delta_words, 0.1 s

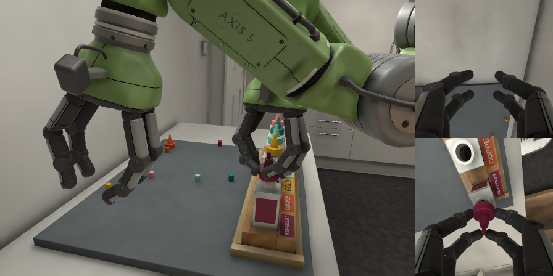R 94 187 429, -11 98 -18, 85 0 -53, 28, tips 18 -22 146, 18 22 146, -18 9 143, -18 -9 143. L -121 148 307, -25 97 -2, -95 -24 20, 33, tips 18 24 147, 18 -24 147, -18 -24 146, -18 24 147. Base. Camera 355, 0 31 95, 100 -2 0

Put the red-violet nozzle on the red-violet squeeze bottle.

R left 1 down 2 away 2 close 14t500509498i500487497m500501501r500499500 L right 0 open 1i500499500m500500500r500500500 B500500500
